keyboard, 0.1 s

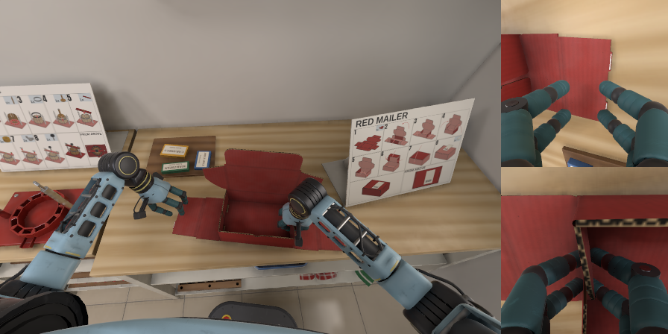R 132 668 269, 1 99 11, -99 0 10, 0, tips 18 -2 128, 19 11 129, -19 7 128, -19 -7 128. L -230 628 304, 38 92 -5, -92 39 10, 30, tips 18 23 131, 19 -23 131, -19 -23 131, -19 23 131. Base. Head 6 54. Camera 690, 0 81 59, 100 0 0

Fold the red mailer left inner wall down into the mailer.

-
